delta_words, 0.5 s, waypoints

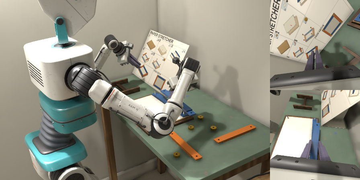R 145 689 1344, -21 82 54, 92 -1 39, 29. L -26 650 1703, 51 72 47, -13 61 -78, 6. Base. Camera 771, -3 43 90, 100 7 0

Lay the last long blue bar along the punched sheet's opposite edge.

R left 157 down 1 near 16 ccw 4 tipleft 1 close 10 L right 0 tipaway 0 open 2 B500500500
